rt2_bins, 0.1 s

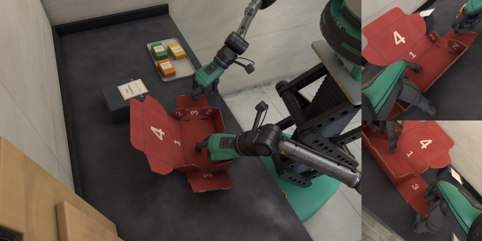R 453 -76 15, 12 5 -99, 91 38 13, 28, tips 16 17 107, 16 76 107, 6 44 75, -10 40 66, -22 39 60. L 450 151 19, -8 -23 -97, -93 36 -1, 96, tips 15 12 123, 24 -105 124, 6 -106 125, -10 -40 66, -21 -39 60. Base. Camera 632 571 743, -9 -61 -79, -99 15 0

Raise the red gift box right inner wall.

0 128 128 123 128 128 128 181 128 128 128 128 128 128 128 128 128 128 128 128 128 128 128 128 128 128 128 128 128 0 128 128 128 128 128 128 128 128 128 128 128 128 128 128 128 128 128 128
